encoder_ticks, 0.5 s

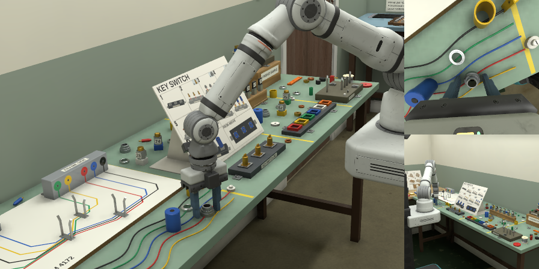R joints -57 54 85 0 42 78, 398 516 14, -1 -1 -100, -37 -93 1, 51. Torso joints 519. Base. Camera -341 1507 683, 56 -75 -35, -81 -58 -6
1402,2666,3010,2049,2522,2937,51,519,0,0,2048

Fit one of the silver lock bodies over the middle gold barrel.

1402,2666,3010,2049,2521,2938,28,518,0,0,2048
